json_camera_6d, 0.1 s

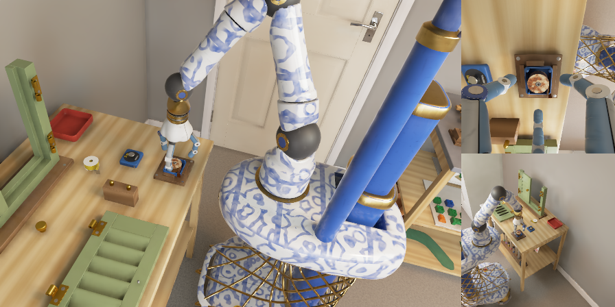R -171 6 1068, -15 71 69, 73 55 -40, 81, tips 0 -49 146, 42 24 147, -42 25 147. Base. Camera 823, 14 -72 -68
{"arm": {"position": [-0.171, 0.006, 1.068], "rotation": [0.665, -0.445, 0.600, 0.731, 0.552, -0.401], "gripper": 0.081, "thumb": [0.000, -0.049, 0.146], "index": [0.042, 0.024, 0.147], "middle": [-0.042, 0.025, 0.147]}, "base": [0.000, 0.000, 0.000]}

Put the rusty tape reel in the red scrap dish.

{"arm": {"position": [-0.170, 0.006, 1.067], "rotation": [0.667, -0.443, 0.598, 0.729, 0.551, -0.405], "gripper": 0.082, "thumb": [0.000, -0.048, 0.146], "index": [0.042, 0.024, 0.147], "middle": [-0.042, 0.024, 0.147]}, "base": [0.000, 0.000, 0.000]}
